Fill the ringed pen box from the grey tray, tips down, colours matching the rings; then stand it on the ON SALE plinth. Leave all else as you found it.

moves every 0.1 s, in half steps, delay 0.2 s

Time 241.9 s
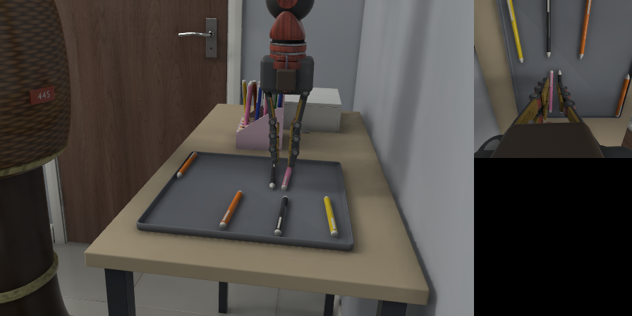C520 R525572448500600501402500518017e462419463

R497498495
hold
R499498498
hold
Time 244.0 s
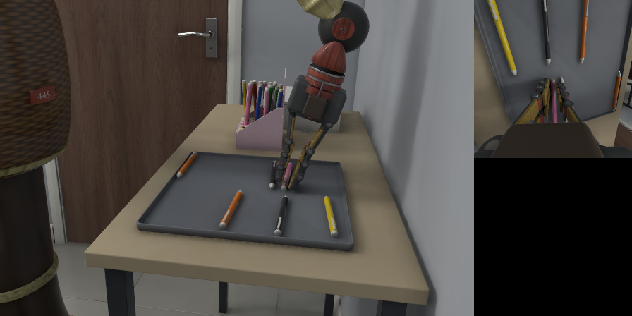C520 R527580446475597506406474520014e470439460

hold
R497500499
hold
R497500499
R497500499
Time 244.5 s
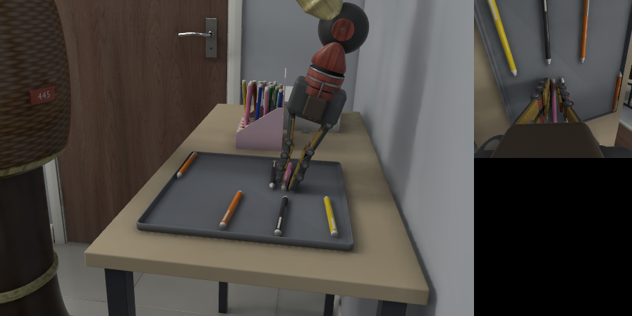C520 R527580446475597506406474520014e470440460

hold
hold
hold
hold
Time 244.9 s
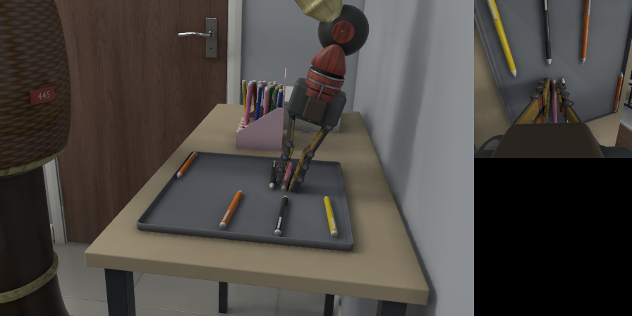C520 R527581446475597506406474520014e470440460

hold
R499496498
R504496498
R505496497499500498500
R505498497499500494500
R505498497498500492500
R504496498499500489500
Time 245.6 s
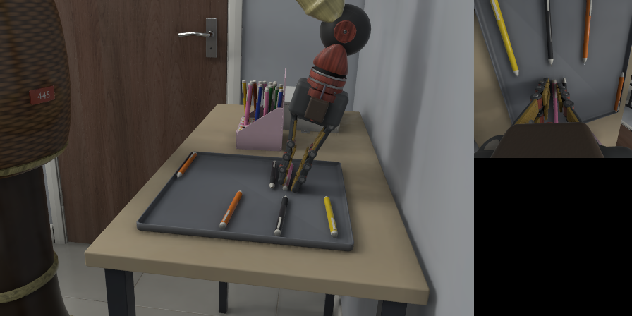C520 R529581446476597505405476520015e470440460

R497490499497500486500
R489480501496500479503
R486472503495500473500
R488470502494500471500
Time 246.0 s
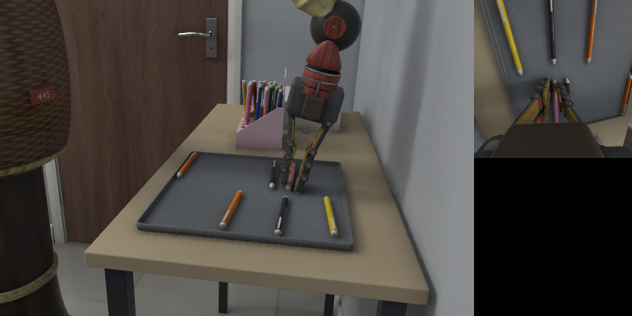C520 R529580445487599503403486521014e468433461

R491480500495500482500
hold
hold
hold
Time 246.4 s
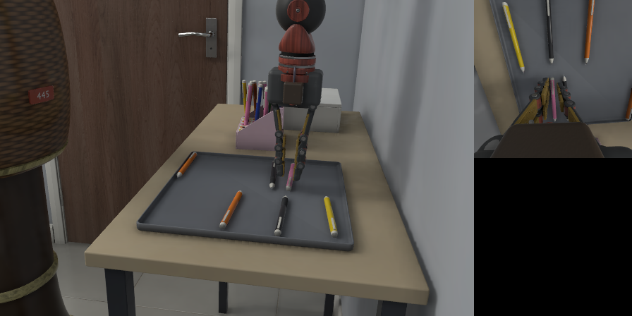C520 R527576446500600500402500521018e464424461

hold
hold
hold
R496496500
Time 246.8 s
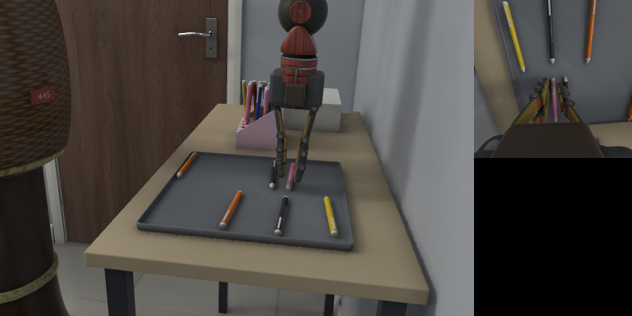C520 R528576446500600500402500521018e464424461

hold
R496496500
R496496500
hold
